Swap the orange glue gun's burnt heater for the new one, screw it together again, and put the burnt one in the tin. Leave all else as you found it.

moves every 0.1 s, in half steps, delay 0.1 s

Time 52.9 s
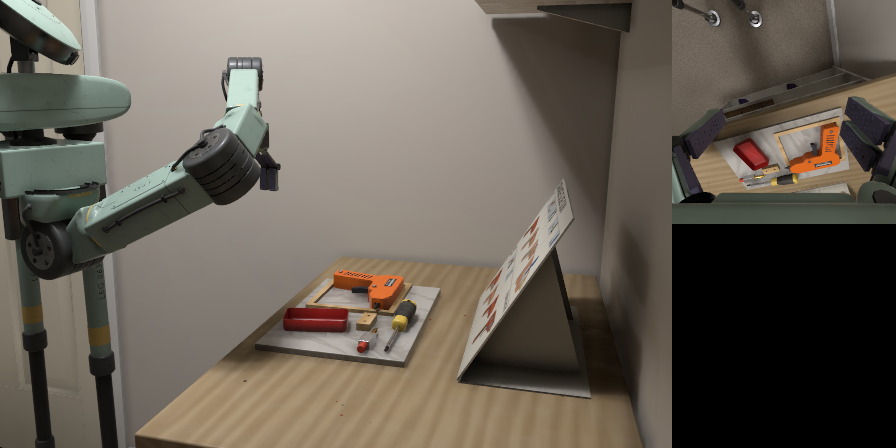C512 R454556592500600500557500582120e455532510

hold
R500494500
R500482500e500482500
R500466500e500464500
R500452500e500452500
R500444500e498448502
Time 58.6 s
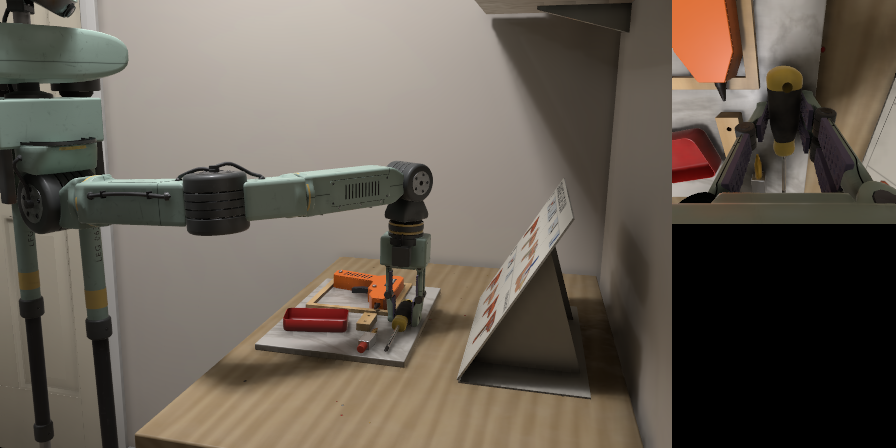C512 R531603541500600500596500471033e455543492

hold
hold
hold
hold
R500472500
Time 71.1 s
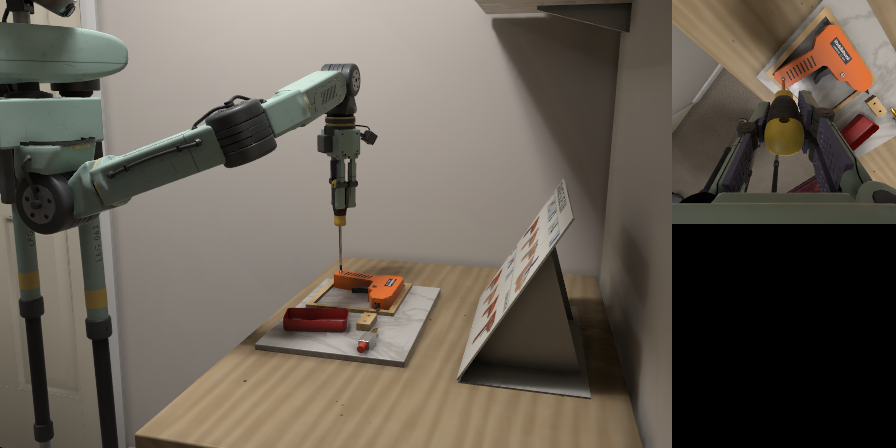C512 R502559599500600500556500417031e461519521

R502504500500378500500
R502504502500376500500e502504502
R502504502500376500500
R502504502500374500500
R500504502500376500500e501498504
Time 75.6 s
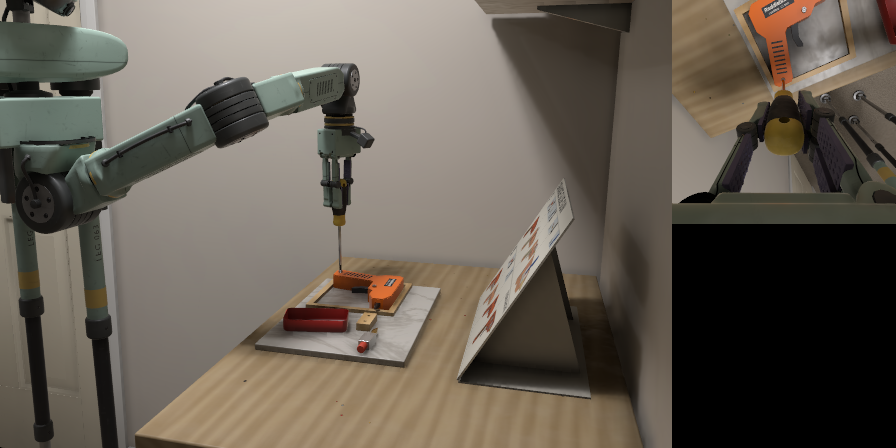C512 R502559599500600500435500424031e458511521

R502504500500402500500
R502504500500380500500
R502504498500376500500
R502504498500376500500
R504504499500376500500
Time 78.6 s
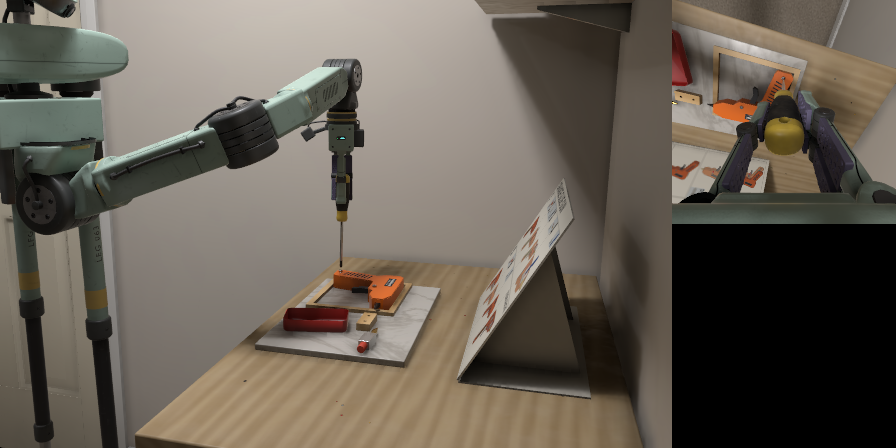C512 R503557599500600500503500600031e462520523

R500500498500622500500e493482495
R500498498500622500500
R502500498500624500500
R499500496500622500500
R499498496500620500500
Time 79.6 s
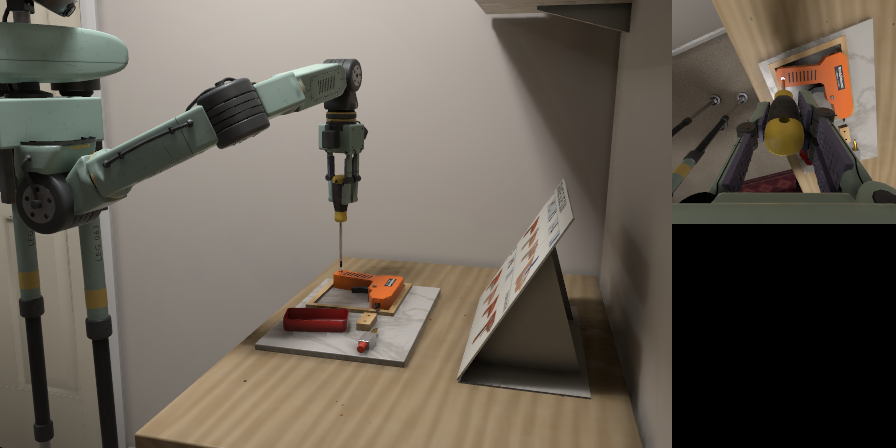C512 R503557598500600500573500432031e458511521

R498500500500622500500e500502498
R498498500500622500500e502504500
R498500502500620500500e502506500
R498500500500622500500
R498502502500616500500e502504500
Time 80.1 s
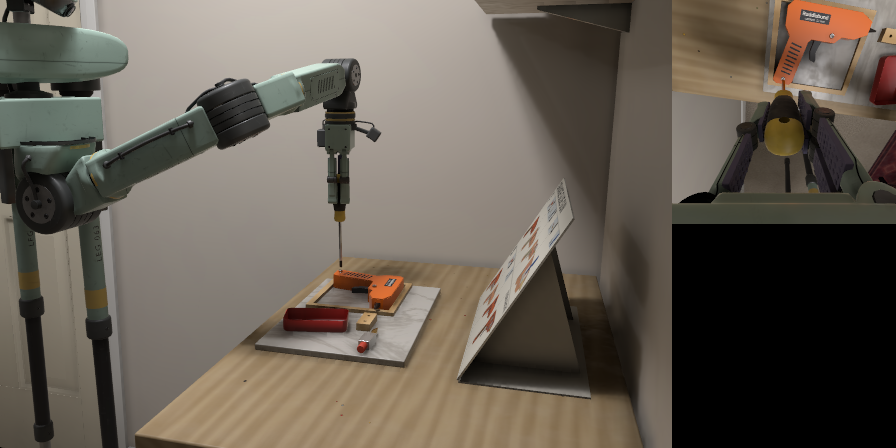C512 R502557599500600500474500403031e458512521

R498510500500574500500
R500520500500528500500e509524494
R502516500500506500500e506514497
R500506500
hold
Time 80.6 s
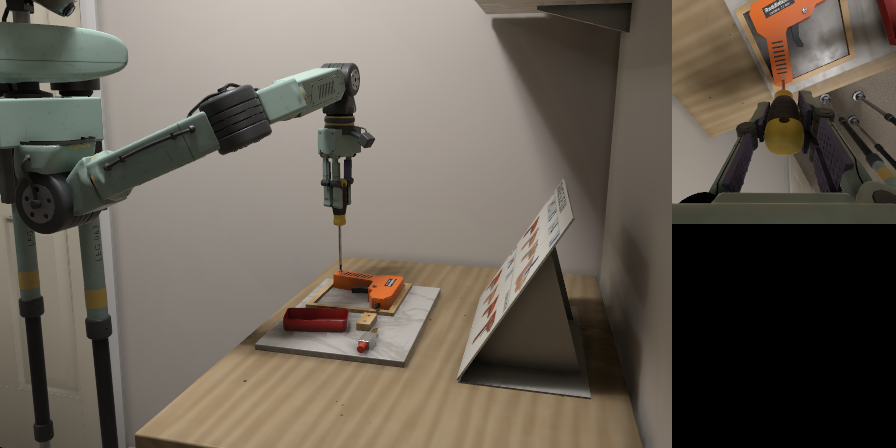C512 R502559599500600500435500424031e459514521

hold
R500504500500452500500
R502504498500402500500
R502504498500376500500
R502504498500374500500
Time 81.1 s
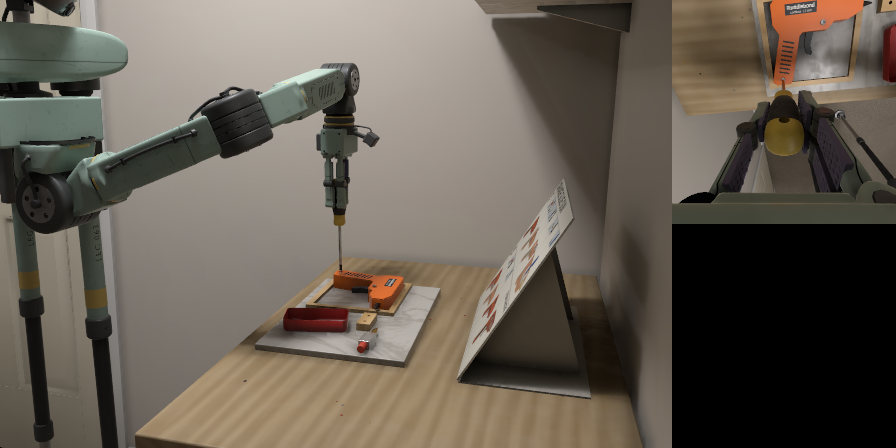C512 R502559599501600500461500408031e460515520

R502504500500374500500
R502504500498374500500
R502504500498378500500
R504504499500374500500
R504504499500378502500e502508502
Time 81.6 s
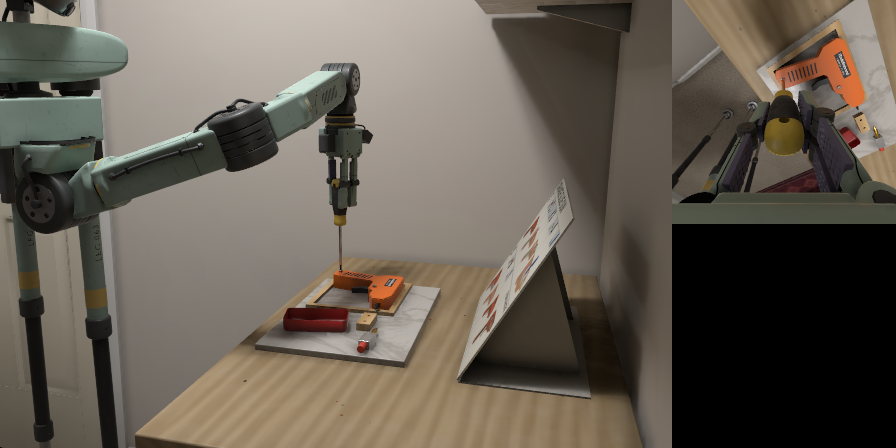C512 R502559599501600500572500430031e462521521

R504504501500376500500
R502504502500374500500
R500504502500374500500e503504504
R500504502500374500500e496488499
R500504502500376500500
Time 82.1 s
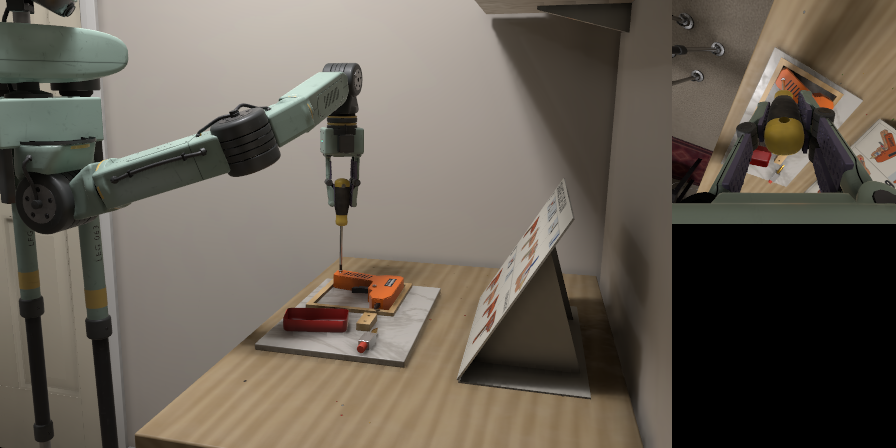C512 R503559599500600500595500531031e463523522

R500504502500374500500
R500504502500374500500e500502500
R500504502500378500500e498494500
R498504502500376500500
R498504502500376500500
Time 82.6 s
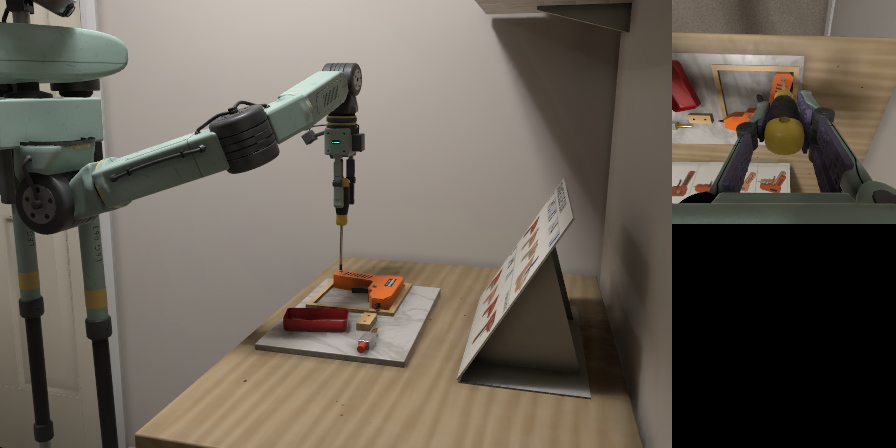C512 R503559599500600500517500599031e463522522

R498504500500374500500e497496496
R498504500500374500500
R498502500500384500500
R500492500500422500500
R500484500500476500500
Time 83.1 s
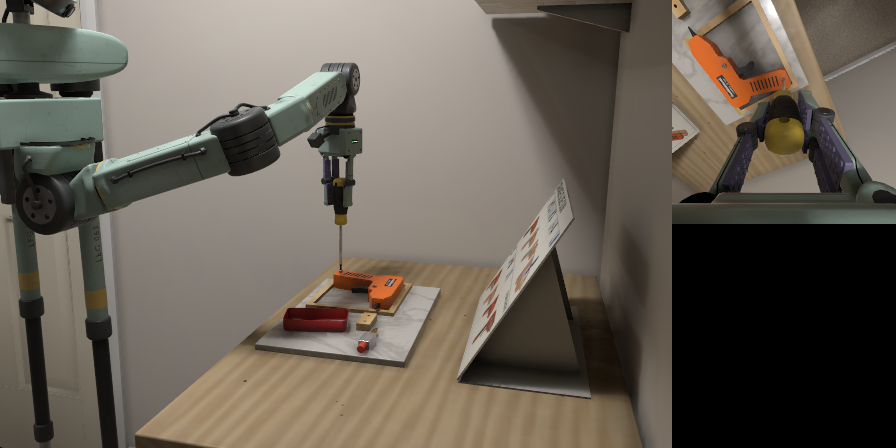C512 R502559599500600500424500565031e463523522

R500484500500540500500
R500492500500590500500
R504498499500618500500e491474498
R504498499502620500500
R502500500502624500500
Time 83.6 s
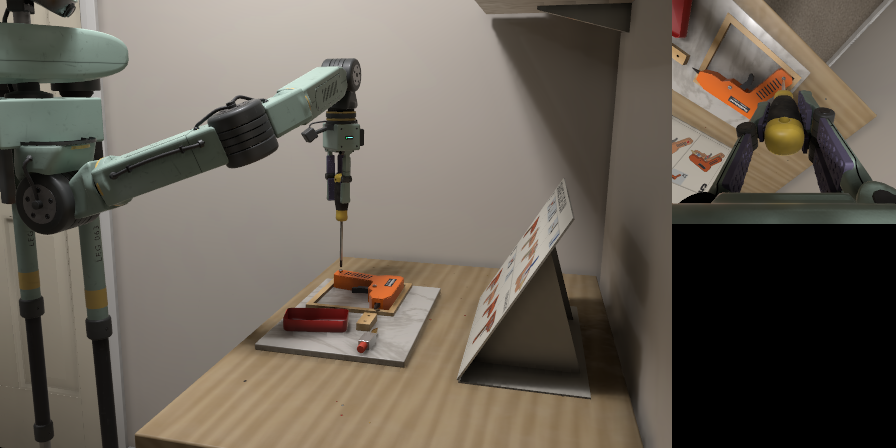C512 R503556599500600499472501596031e462519523

R502500498500622500500e494488499
R502500498500620502500
R500498498500622500500
R500498498500620500500
R500500498500624500500
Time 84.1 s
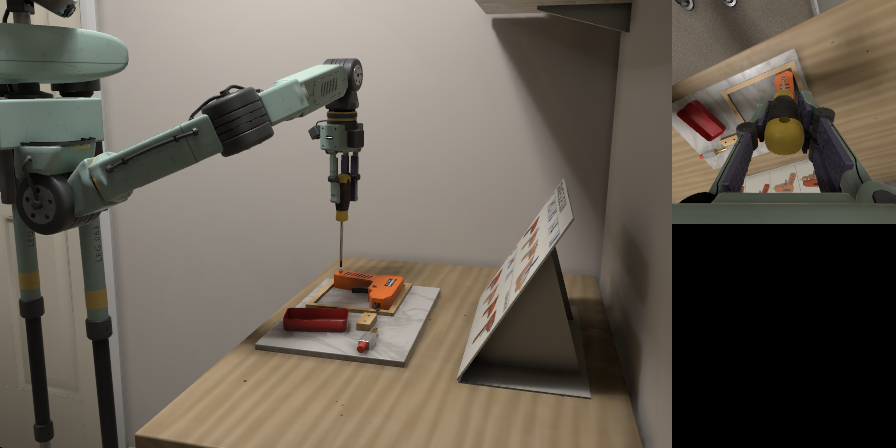C512 R503556599500600500572500570031e460515522

R500500498502622500500e496486499
R500500498500622500500e499498496
R500498498500624500500
R498500498500622500500e500502498
R498498498500622500500
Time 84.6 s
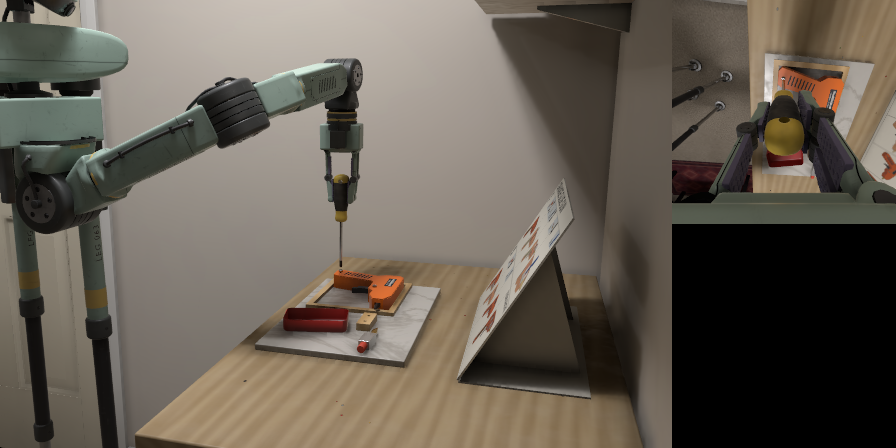C512 R503556599500600500595500468031e458511522

R498500498500620500500e502506498
R498498500500622500500e502504498
R498502502500622500500
R498500500500622500500e496490501
R498498500500620500500e504508499
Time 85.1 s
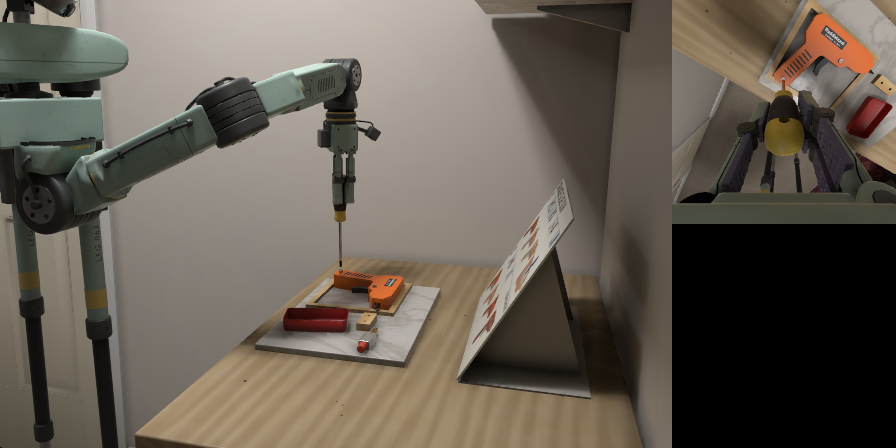C512 R502557598500600500516500401031e458511521

R498500500500620500500
R498502502500614500500
R498508502500574500500e496492501
R498518500500528500500
hold
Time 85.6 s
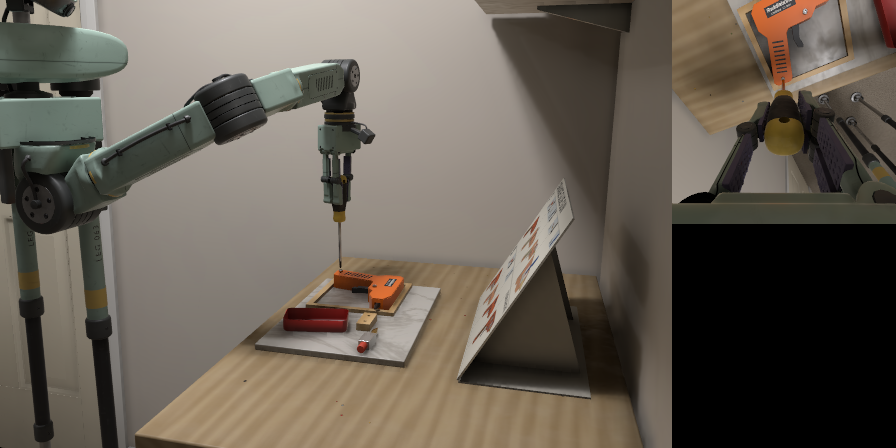C512 R502558599500600500436500423031e458510521

R500506500
R500504500
hold
R500504500500492502500
R502504500500452500500
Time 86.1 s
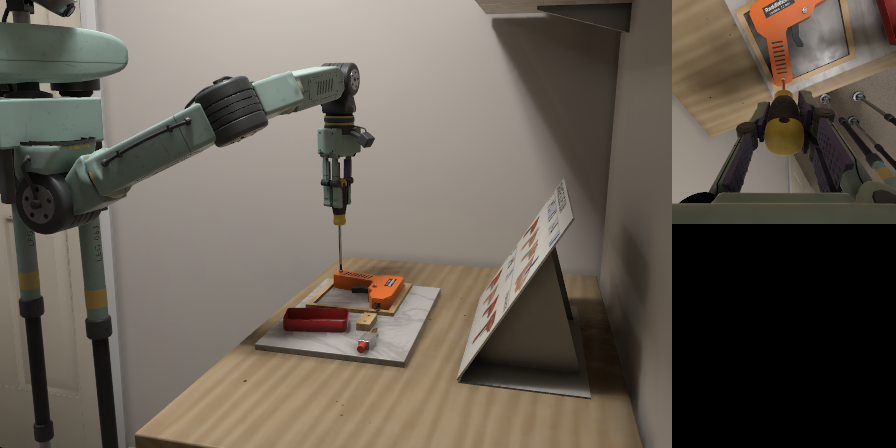C512 R502559599500600500436500424031e458511521

R502504498500408500500
R502504498500384500500
R502504498500378500500
R502504500500374500500
R502504500498374500500
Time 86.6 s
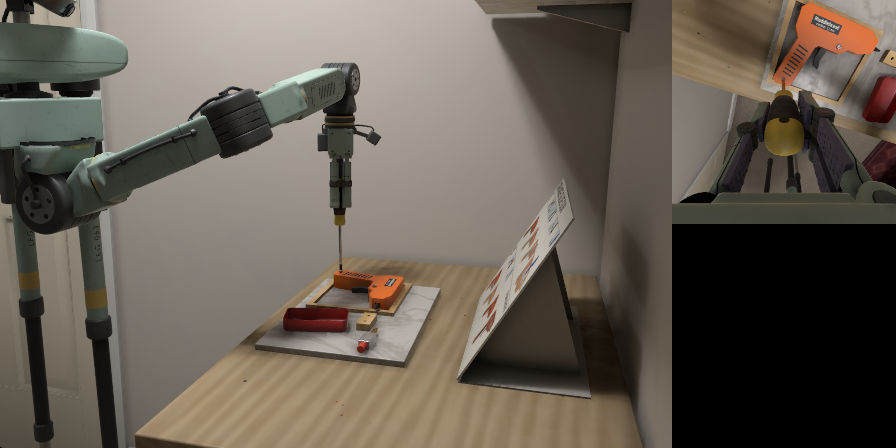C512 R502559598500600500514500401031e460515520

R502504500498374500500
R502504500500378500500
R504504499500376502500
R504504501500374502500
R502504502500374500500e505508505
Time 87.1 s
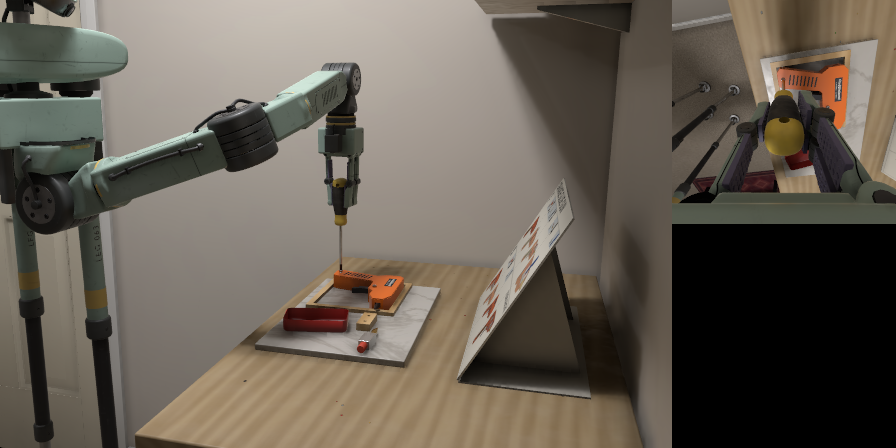C512 R503559599500600500595500468031e462521521

R500504502500378500500e500498502
R500504502500374500500
R500504502500374500500
R500504502500378500500e500498502
R500504502500376500500
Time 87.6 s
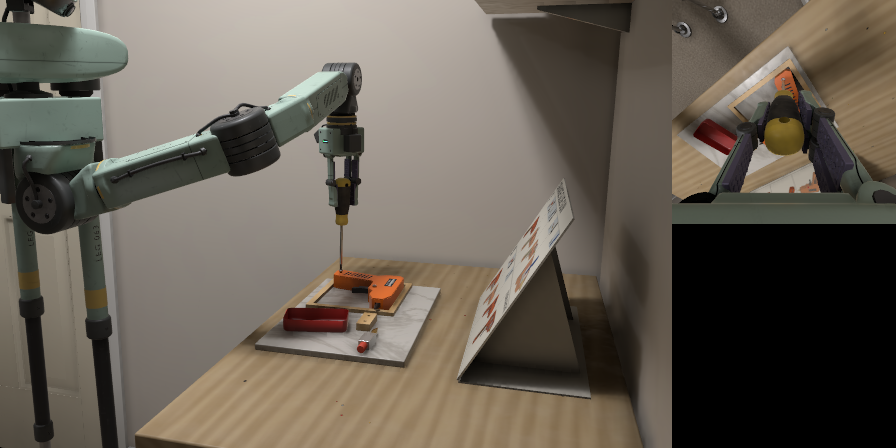C512 R503559599500600500580500561031e463523522

R500504502500376500500
R498504502500376500500e500498502
R498504500500376500500e495490497
R498504500500376500500
R498504500500376500500
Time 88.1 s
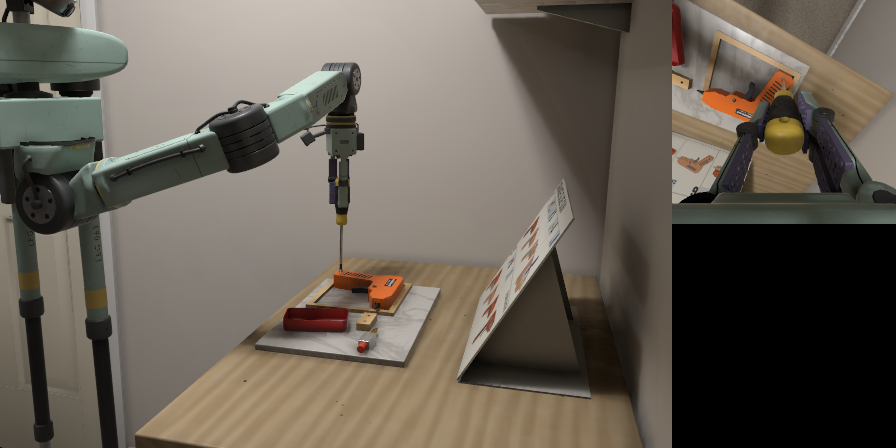C512 R502559599500600500474500597031e463521522

R500502500500382500500
R500492500500424500500
R500484500500478500500
R500484500500542500500
R500492500500592500500
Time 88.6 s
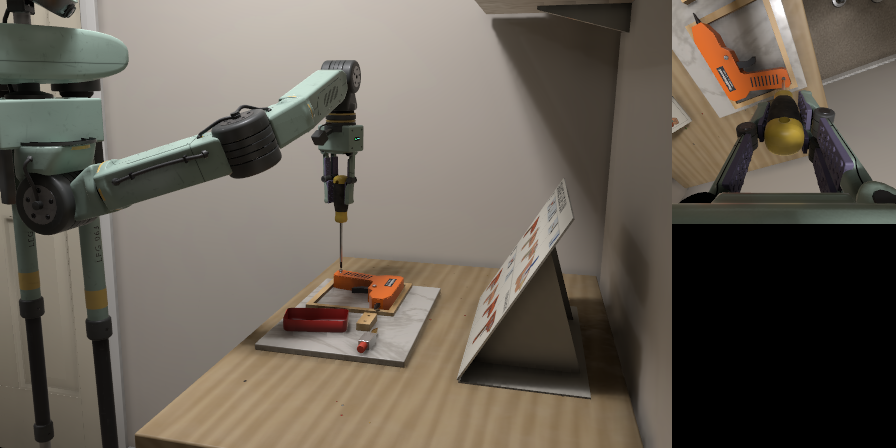C512 R502557599500600500423500564031e463524523

R502498500500616500500
R502500500500620500500
R502498500500624500500
R502500498502624500500
R502498498502624500500
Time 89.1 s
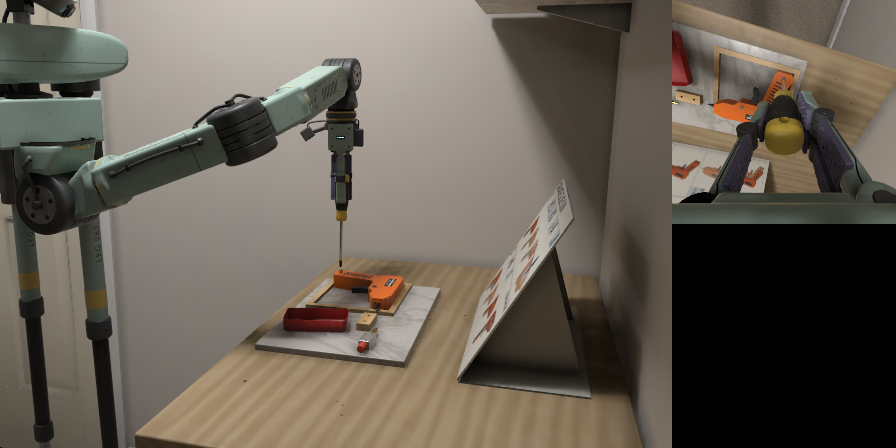C512 R503556599500600499514501599031e462519523

R502500498502622502500e495488497
R502498498500620500500
R500500498500622500500
R500500498500622500500
R500500498500624500500
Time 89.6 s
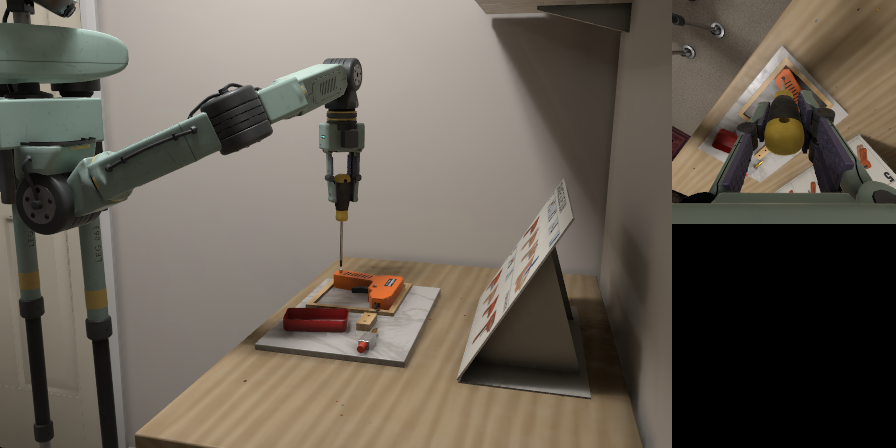C512 R503556599500600500595500533031e460514522

R500500498500620500500e498492498
R498498498500620500500e499500496
R498500498502624500500e501504496
R498500498500622500500e500502498
R498498500500620500500
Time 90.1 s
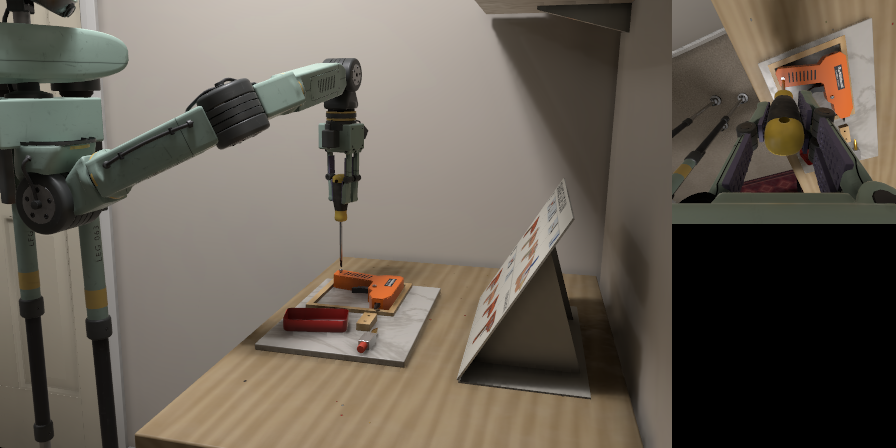C512 R503556598500600500573500432031e458511521

R496498503500622500500e496490501
R496500503500622500500e502506500
R498500500500622500500e504508499
R500500500500620500500e502504502
R498500502500614500500e502504500
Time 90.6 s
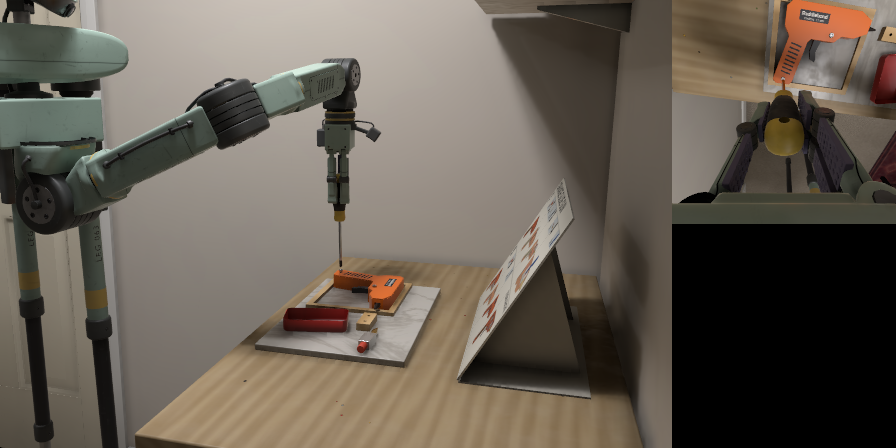C512 R502556598500600500474500403031e458512521

R498510502500576500500
R500518500
R500516500
hold
hold
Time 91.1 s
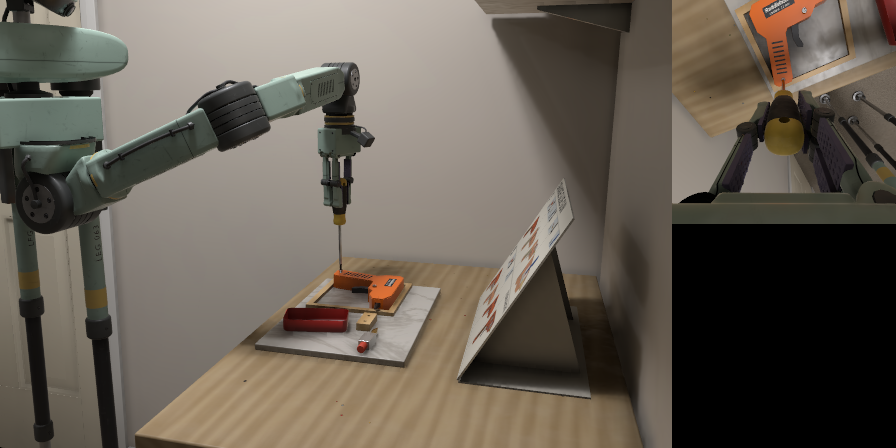C512 R502559599500600500435500424031e459513521

R502504498500454502500
R502504498500406502500
R502504498500380500500
R502504500500380500500
R502504500500382500500
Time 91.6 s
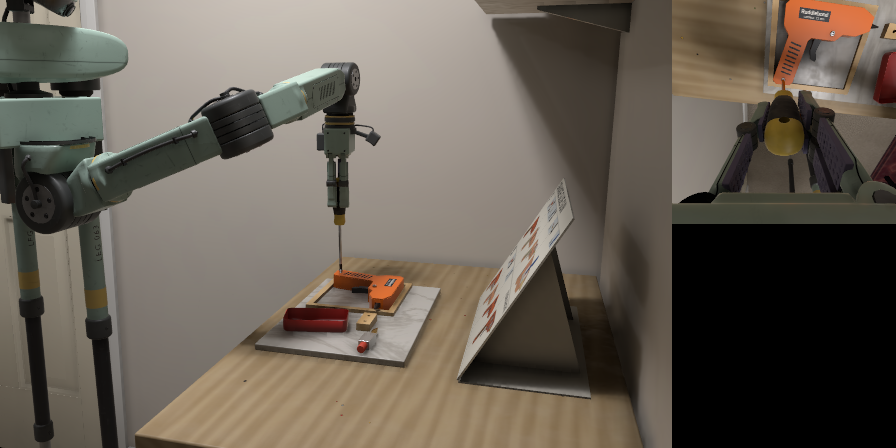C512 R502559599500600500482500402031e460516520

R502504500500378500500
R502504500500378500500
R502504500500380500500
R504504499500380500500
R502504500500378500500e502504502
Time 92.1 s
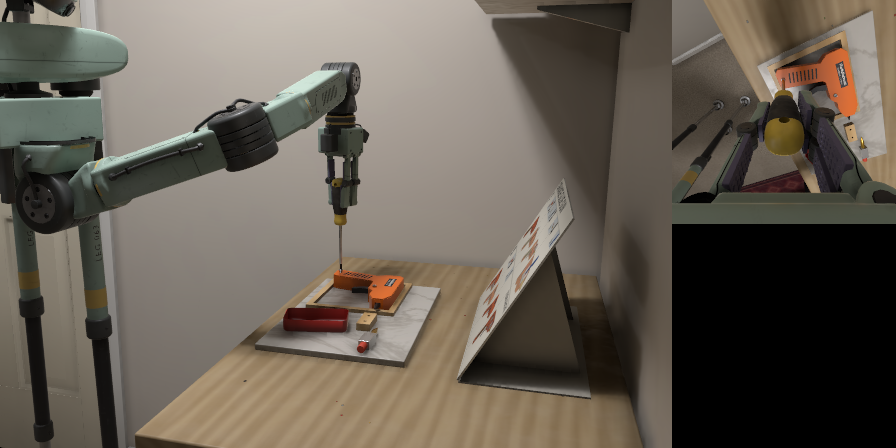C512 R502558599500600500576500435031e462521521

R502504502500382500500
R502504502500378500500
R502504502500378500500e503504504
R502504502500380500500e498492500
R500504502500378500500
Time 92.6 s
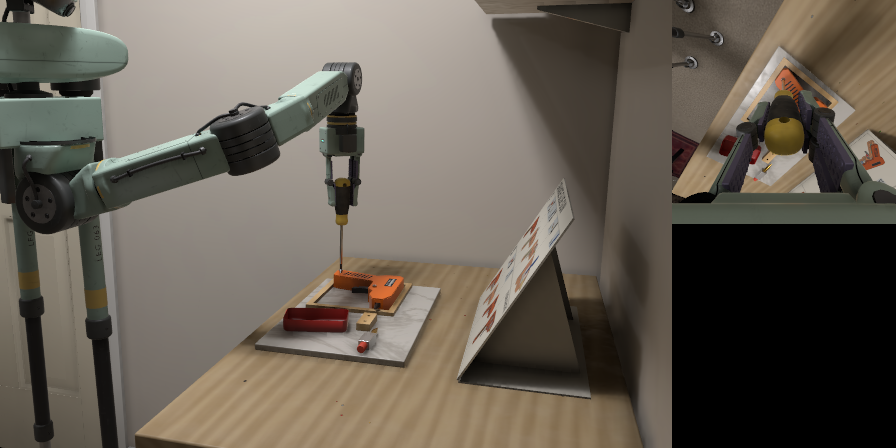C512 R503558599500600500590500544031e463522522

R500504502500380500500
R498504502500382500500e498496500
R498502502500388500500
R498492500500426500500
R500482500
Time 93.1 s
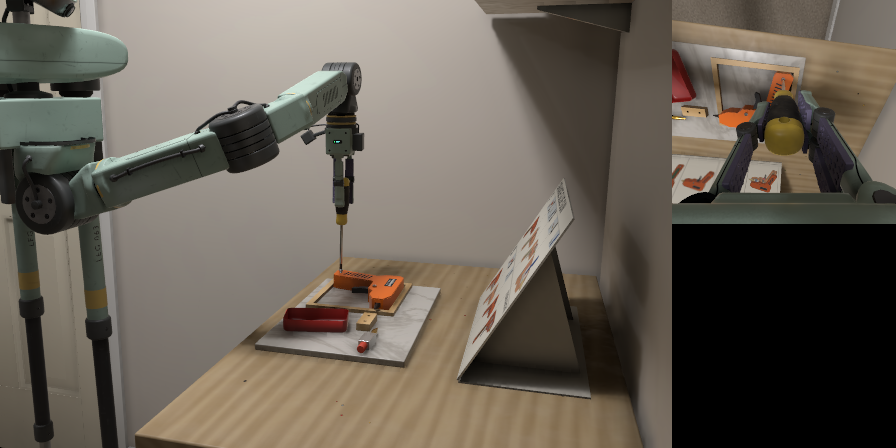C512 R503558599500600500518500598031e463522522

R500482500500494500500
hold
hold
R502498500
hold
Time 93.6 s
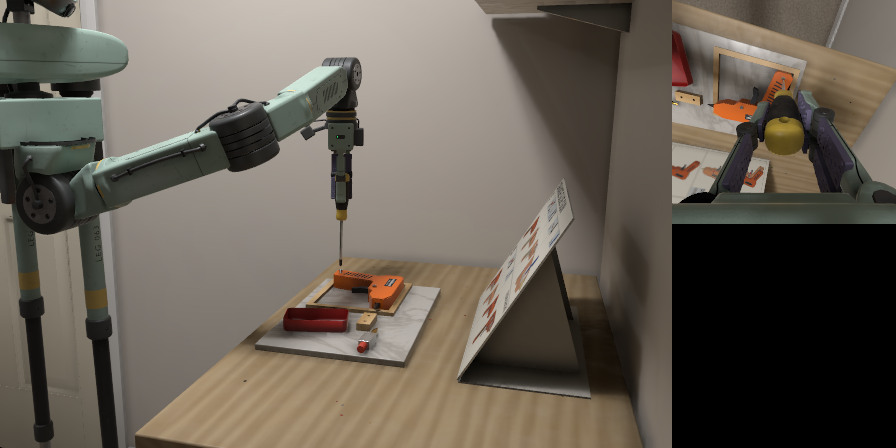C512 R503556599500600500504500600031e462521523

R502498498500508500500
R506496489500548500500
R514492477500592500500
R525490461500616500500
R535496447500620500500
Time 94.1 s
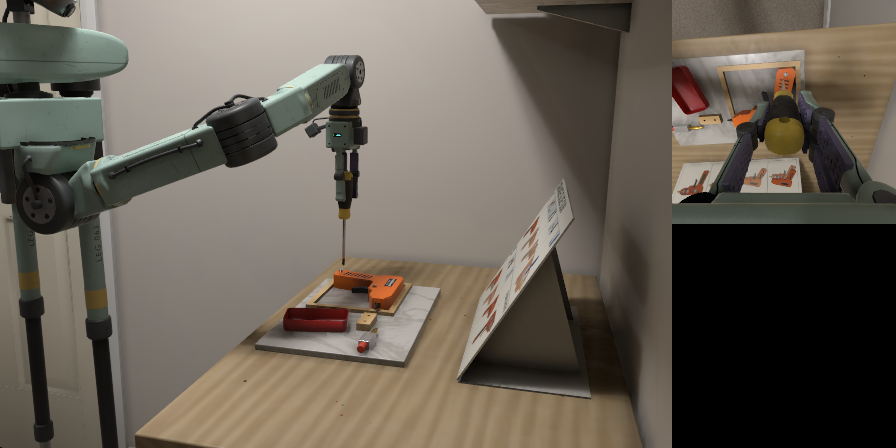C512 R505555596500600500545500589031e462519521

R545500433500622500500e484478466
R546502428500620500500
R544502431500622500500
R538504440500620500500
R528506454500618498500
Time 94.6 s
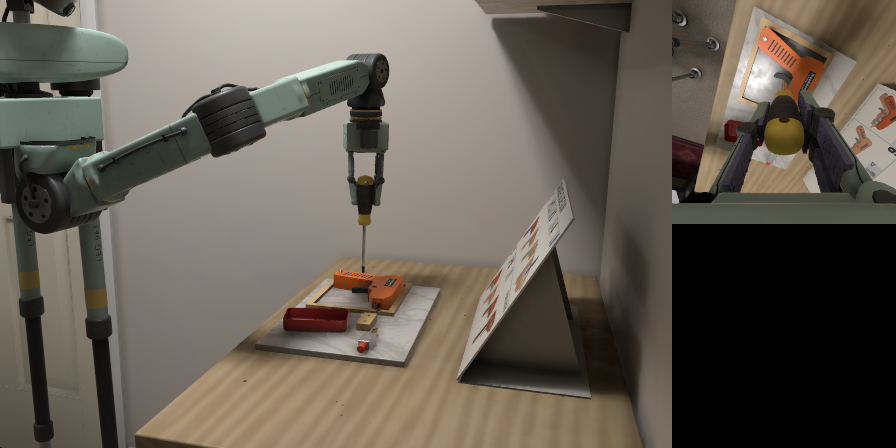C512 R515555579499600500600501502031e458514514

R519504468500618498500
R507502484500620500500
R501500494500622500500e496494499
R498500500500622500500
R498500500500620500500e498498498
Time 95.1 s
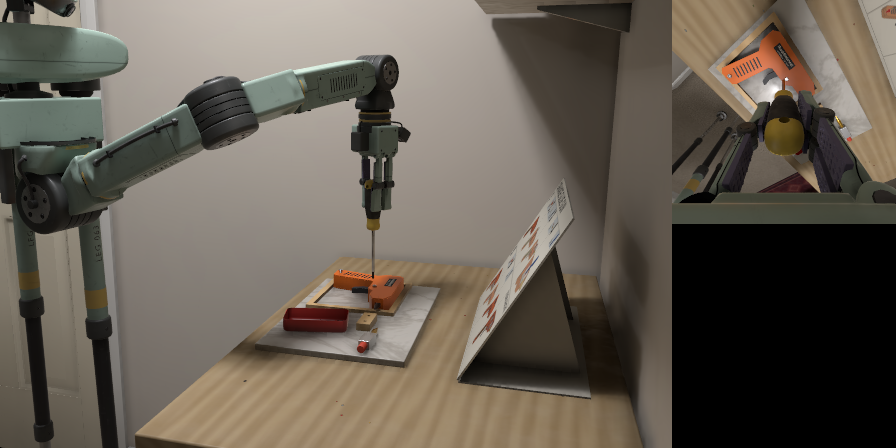C512 R519556574500600500549500413031e455511511

R498498500500618500500e502504498
R498500502500622500500
R498502502500620500500e502504500
R498500502500620500500
R498500502500622500500e500498502
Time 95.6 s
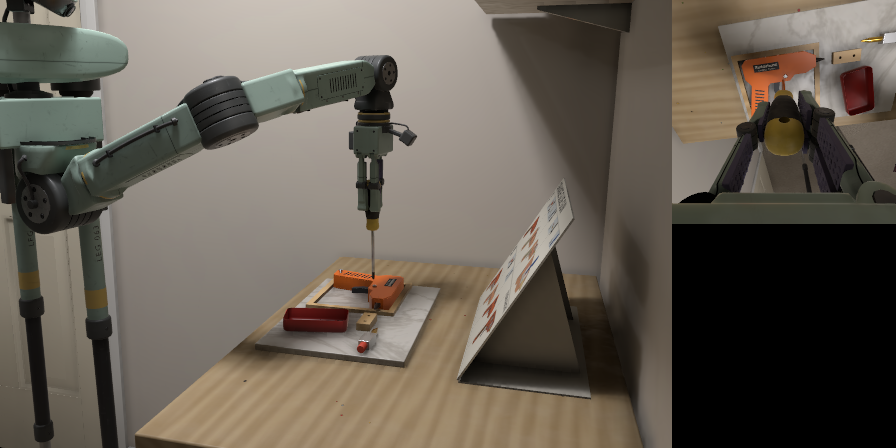C512 R518556574500600500447500415031e455511511

R500498502500612500500e504508501
R500498502500572500500
R500500500500530500500
hold
hold
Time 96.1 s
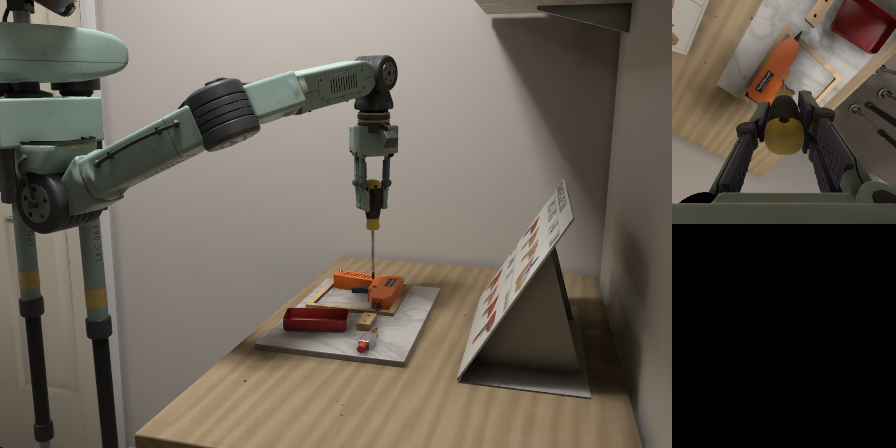C512 R518556574500600500407500464031e456512511

R502502498500526500500
R503506493502554500500
R504508491502568500500
R504510491500562502500
R503512495500540502500
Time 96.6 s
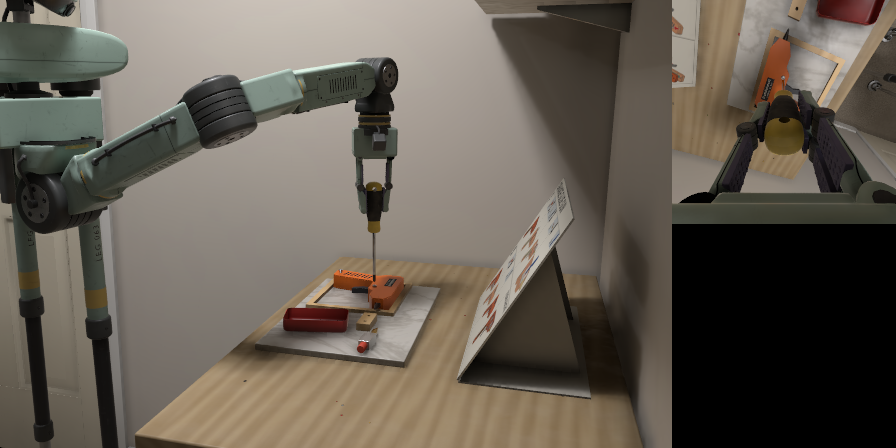C512 R519557573500600500400500499031e455510511

R500516500
R498512500
hold
hold
R500506498500450500500
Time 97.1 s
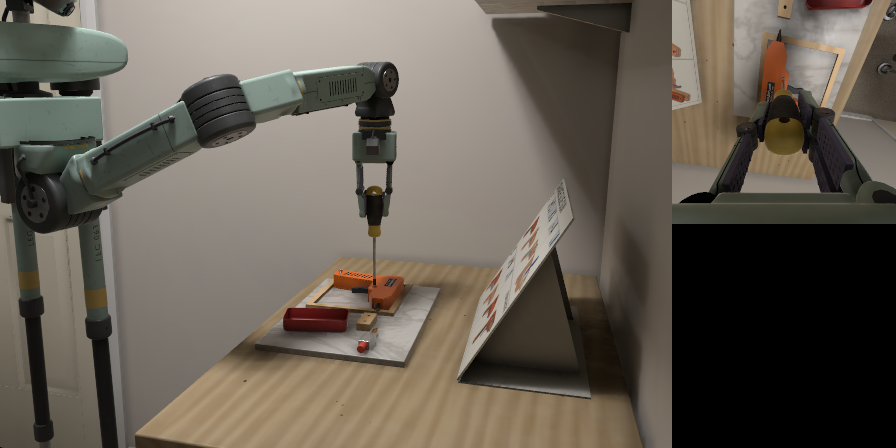C512 R519559573500600500401500511031e455510510

R500506498500402500500
R502506498498378500500
R502506498498376500500
R502506498500376500500
R502506498500378500500
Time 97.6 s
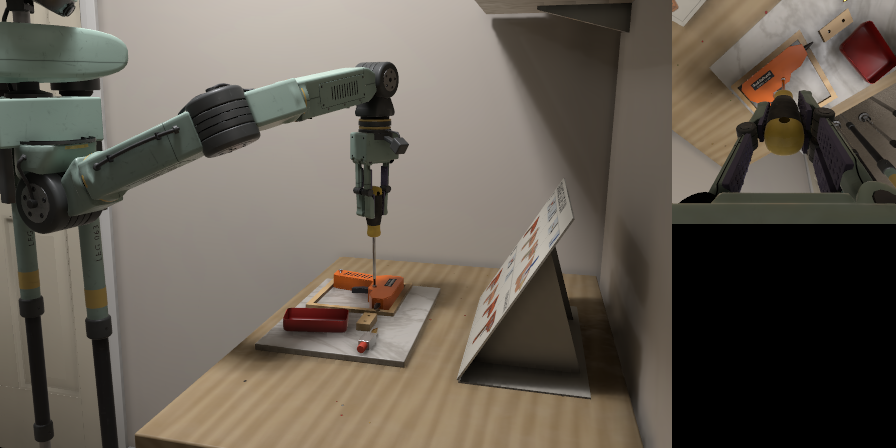C512 R519559573500600500420500440031e456514509

R502506498500374500500
R502506498500376500500
R504504497500378500500
R502504500500378500500e510526500
R502504500500374500500
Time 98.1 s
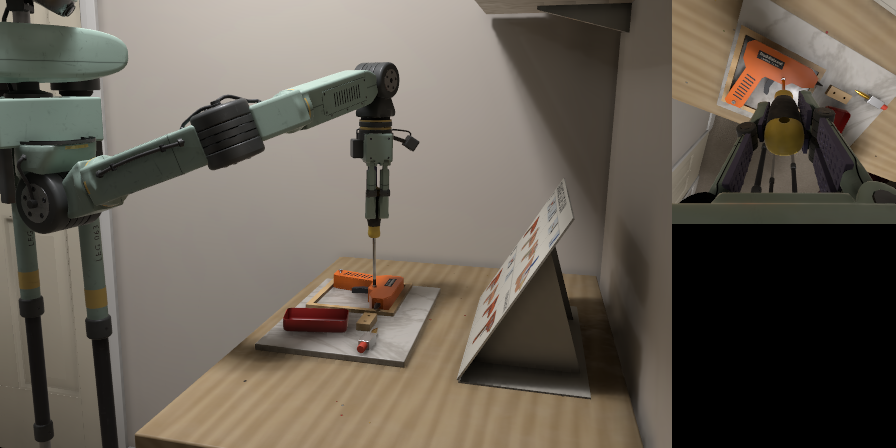C512 R519559572500600500525500403031e458519509

R502504500500374500500
R502502500500378500500
R502502502500376500500
R502502502500378500500e500500502
R502502502500376500500
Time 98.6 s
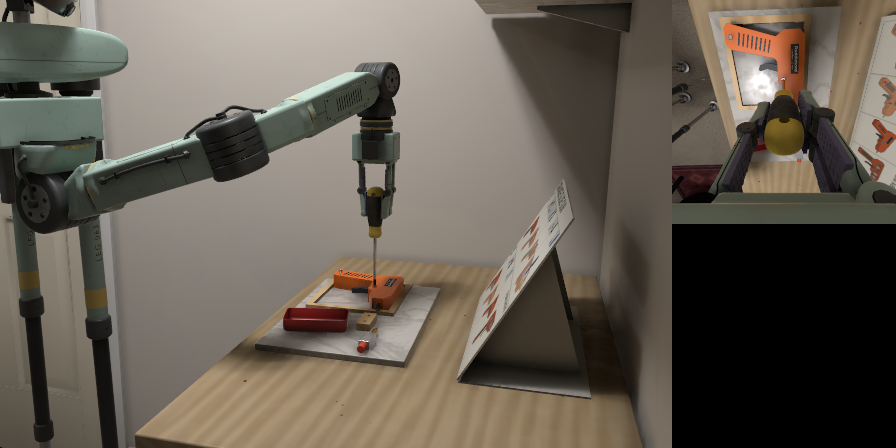C512 R520559572500600500598500478031e460523509

R500502502500376500500
R500502502500376500500
R500502502500378500500e500498500
R500502502500380500500e496486499
R498502502500378500500
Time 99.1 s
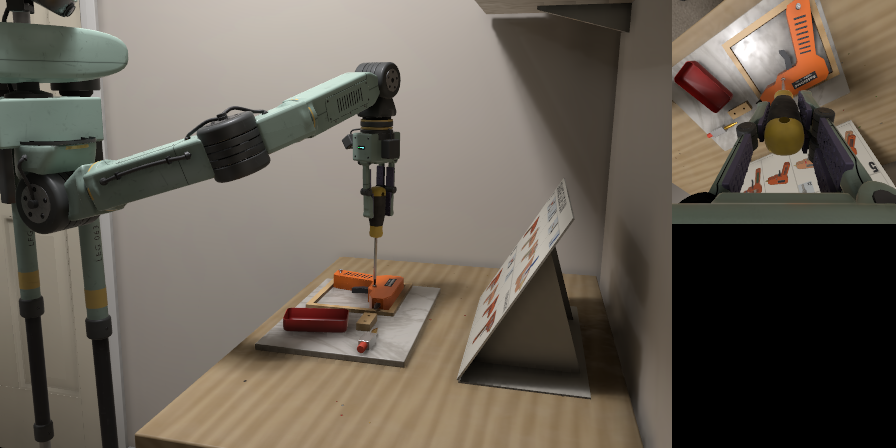C512 R520559573500600500564500577031e460524510

R498502502500386500500
R500492500500426502500
R500484500500480502500
R500484500500542500500
R500492500500592500500
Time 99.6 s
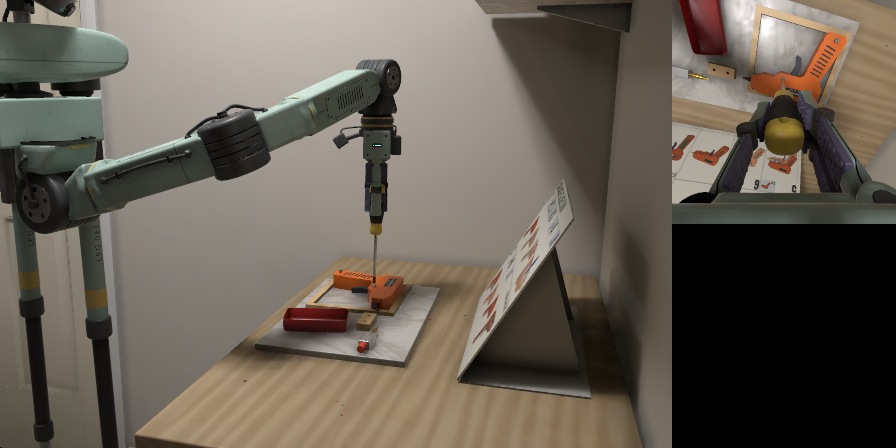C512 R520557573500600500509500600031e460523510

R502498498500618500500
R502498498500620500500
R500498498500620500500
R500500498500624500500
R500500498500622500500
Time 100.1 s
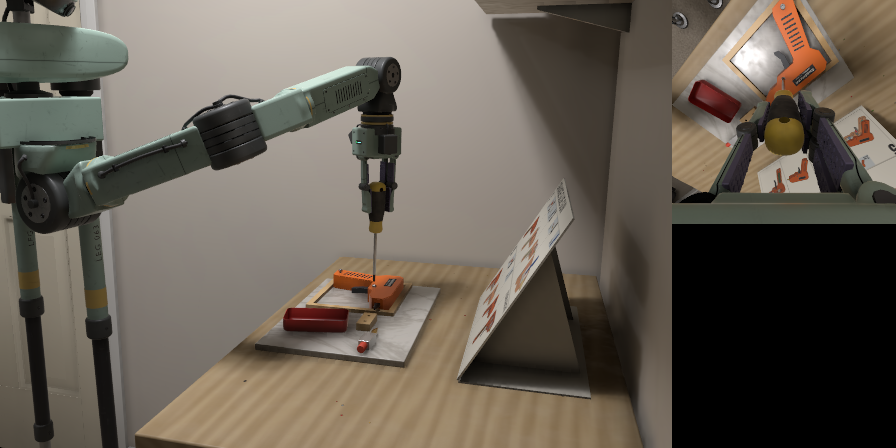C512 R520557573500600500585500553031e459519510

R500500498500622500500
R500498498500622500500e496492499
R500498498500624500500
R498500500500622500500
R498500500500624500500
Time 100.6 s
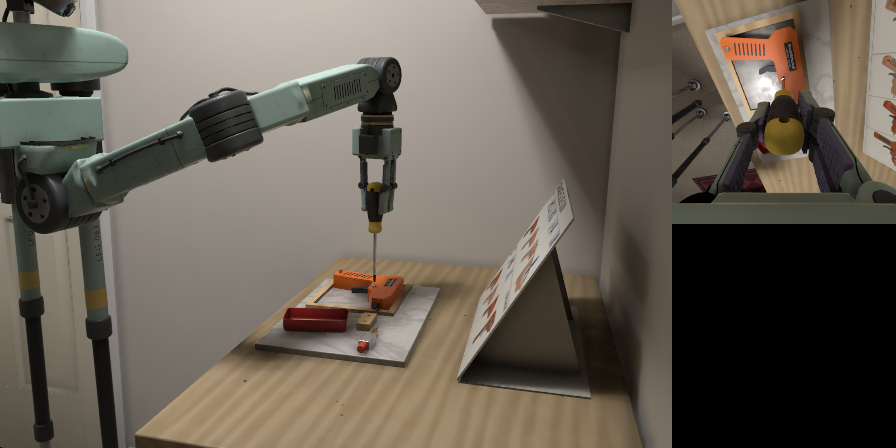C512 R520557572500600500580500441031e457516510

R498500500500622500500
R498498500500622498500
R498500500500624500500e496492499
R498498500500620500500e500500500
R500500500500620500500
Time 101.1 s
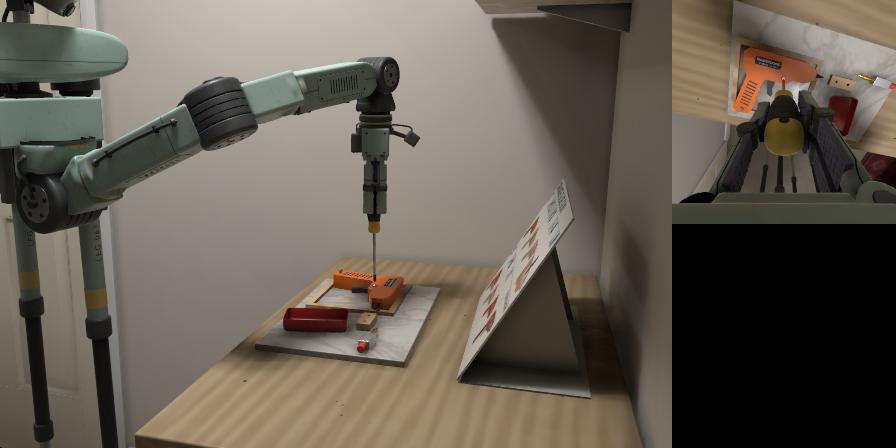C512 R519557572500600500484500401031e455511510

R498500502500620500500e496494501
R498498502500624500500e504508499
R500500502500624500500
R502500502500622500500
R500502502500616500500
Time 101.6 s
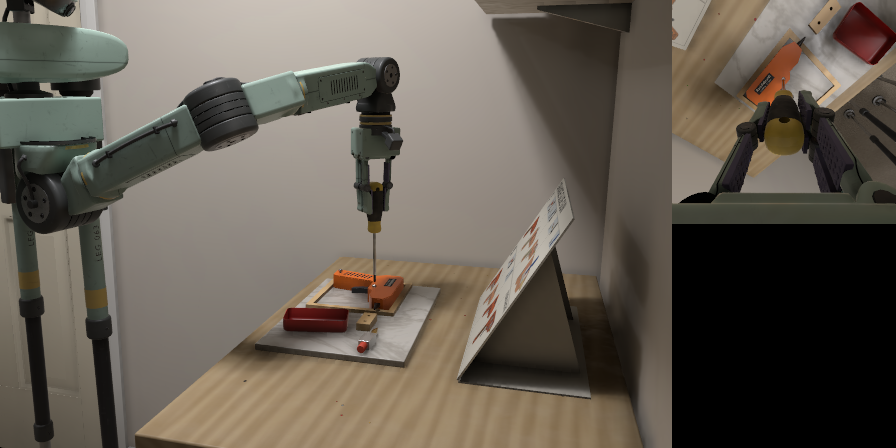C512 R519557572500600500406500467031e455511510

R498508500500576500500
R500518500
R500516500
Re503510495
hold
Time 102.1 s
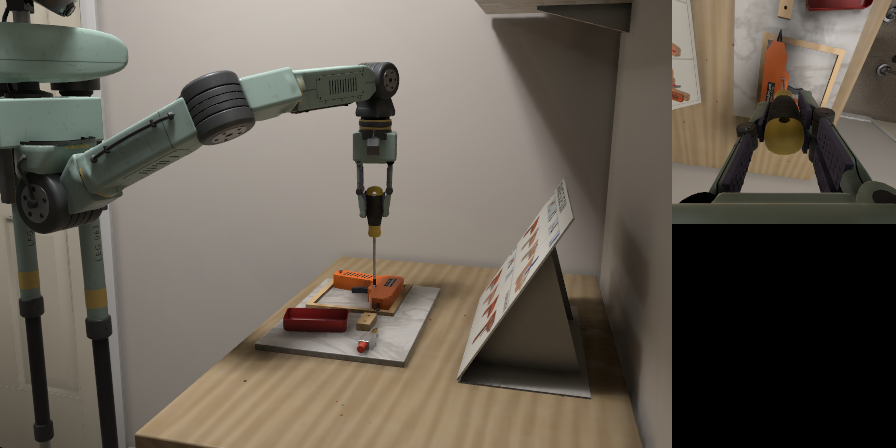C512 R519559573500600500401500511031e454509511

hold
R500504498500452500500
R500504498500404500500
R502504498500380502500
R502504498500376502500
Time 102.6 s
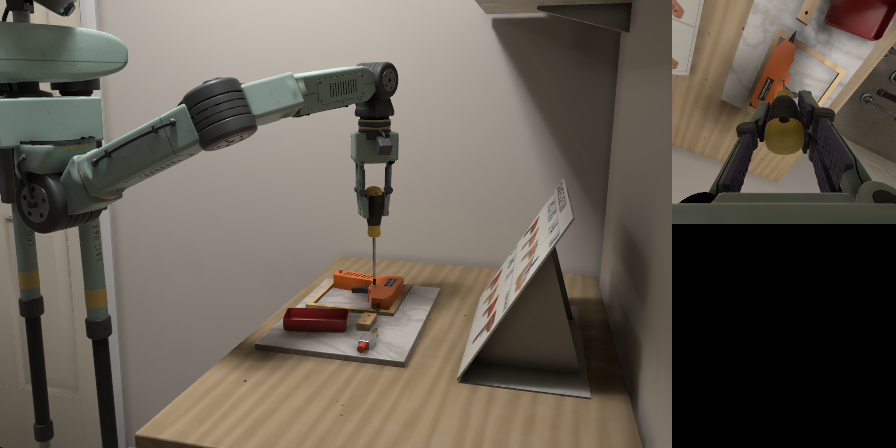C512 R519559573500600500405500469031e455511510

R500504498500376500500
R500504498500374500500
R502504498500374500500
R502504498500374500500
R502504498500376500500
